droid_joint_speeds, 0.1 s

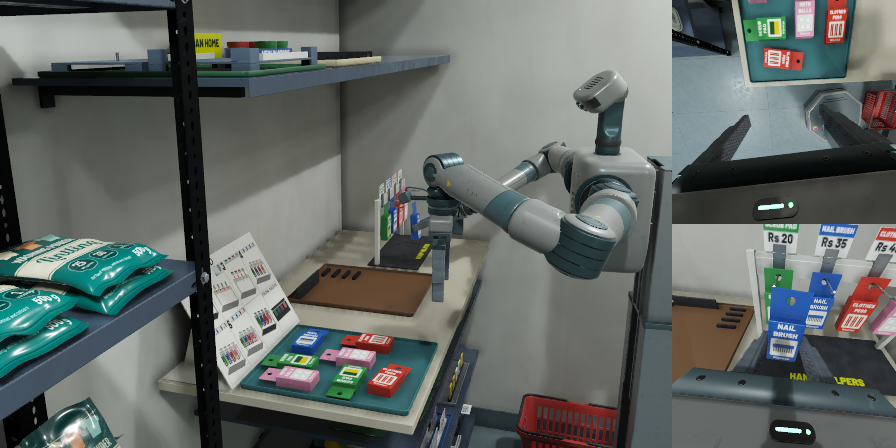R joints 69 86 -95 128 -1 -45 -83, 605 -472 143, 90 -4 -43, -8 -99 -7, 57. L joints 104 79 -84 120 102 -105 43, 443 459 268, 0 0 -100, 0 -100 0, 128. Torso joints 747. Base. Camera 333 1854 788, 23 -94 -26, -97 -24 -2

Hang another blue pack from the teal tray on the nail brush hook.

[-0.08, 0.13, 0.06, -0.28, -0.31, 0.34, 0.21, 0.57, 0.00, 0.00, 0.00, 0.00, 0.00, 0.00, 0.00, 0.00, 0.000, 0.000, 0.000, 0.00]
